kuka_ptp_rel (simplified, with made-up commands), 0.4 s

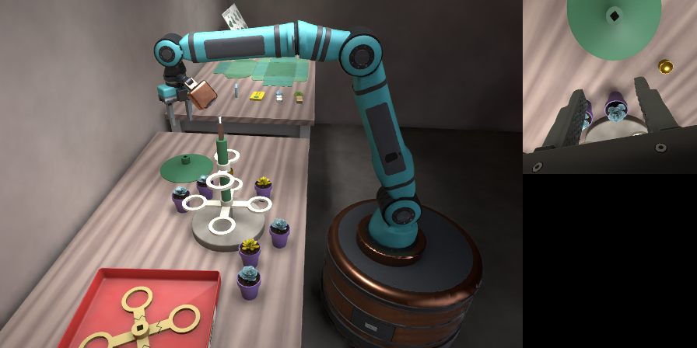R joints 16 17 77 0 85 -133, 801 -216 233, 0 1 -100, -89 -45 -1, 51. Base. Camera 779 913 747, -18 -81 -56, -97 22 -1

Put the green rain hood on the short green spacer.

PTP_REL {A1 2.88, A2 2.65, A3 4.85, A4 0.33, A5 -7.09, A6 -1.02}
